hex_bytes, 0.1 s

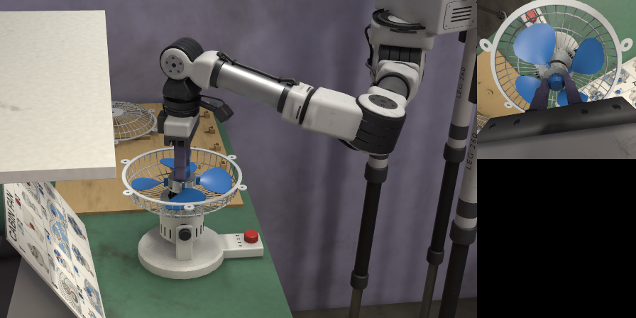R -79 729 1349, 1 100 0, -14 0 -99, 28. Base. Camera 930, 2 46 89, 100 -4 0

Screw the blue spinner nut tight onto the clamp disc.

8008008008008008009D2800800800
